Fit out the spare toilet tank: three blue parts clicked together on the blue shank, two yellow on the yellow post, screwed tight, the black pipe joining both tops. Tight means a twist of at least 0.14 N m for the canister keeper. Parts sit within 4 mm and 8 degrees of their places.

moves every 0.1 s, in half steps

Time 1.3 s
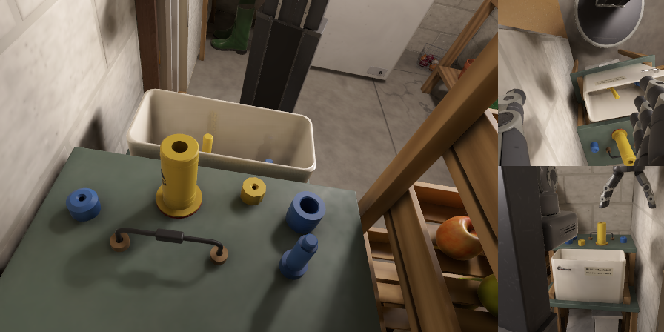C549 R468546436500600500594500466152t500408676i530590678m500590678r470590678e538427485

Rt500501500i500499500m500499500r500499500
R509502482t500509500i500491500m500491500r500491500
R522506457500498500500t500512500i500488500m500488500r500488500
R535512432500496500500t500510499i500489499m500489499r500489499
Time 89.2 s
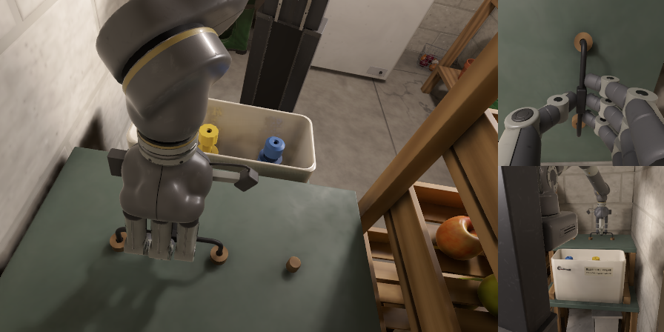C549 R488607304500600495494495400008t500484676i530512678m500515678r470512678e521492389

R500494500
R500472500m500488496
R501450504
R513448527
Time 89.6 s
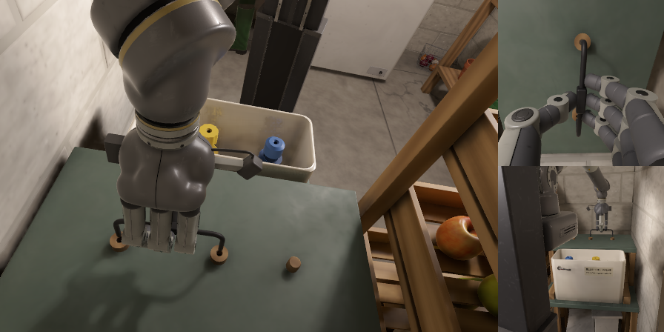C549 R489600305500600494494494400008t500484676i530512678m500515678r470512678e522488391

R526464557
R534482575
R538496587
R539504590
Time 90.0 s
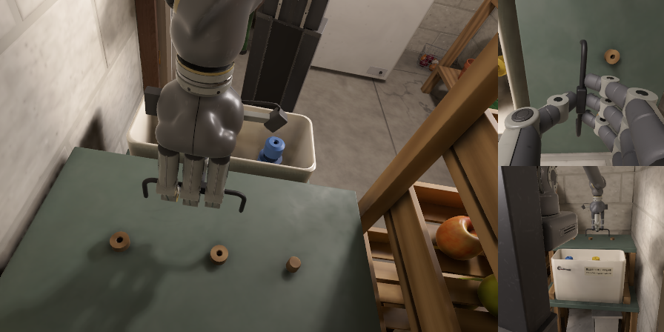C549 R497597322500600494494494400008t500484676i530512678m500515678r470512678e526471399

R539506590
R539506590
R539506590
R539508590
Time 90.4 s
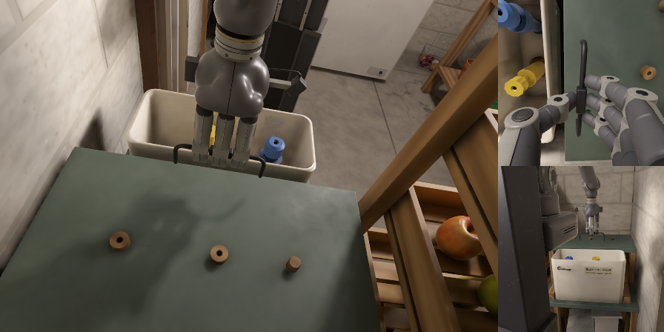C549 R506598343500600494494494400008t500484676i530512678m500515678r470512678e530458408

R539508590
R539510590
R539512588
R534512581
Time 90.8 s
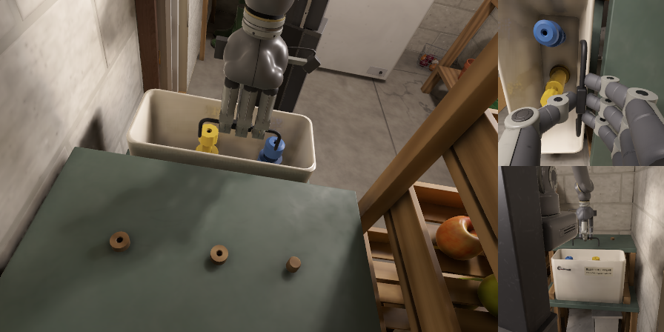C549 R514600362500600494494494400008t500484676i530512678m500515678r470512678e533449416

R529514573
R522516556
R517514539
R509508520
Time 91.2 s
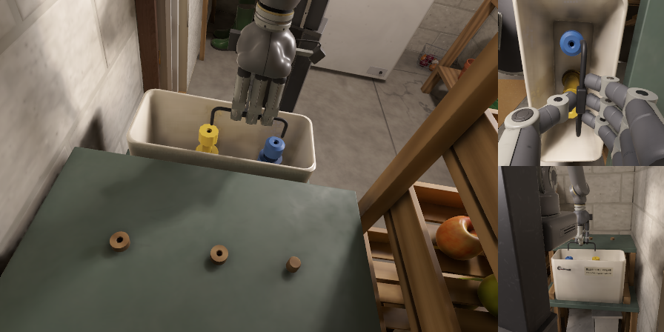C549 R518603373500600494494494400008t500484676i530512678m500515678r470512678e534447420

R502504506
hold
hold
R498506507
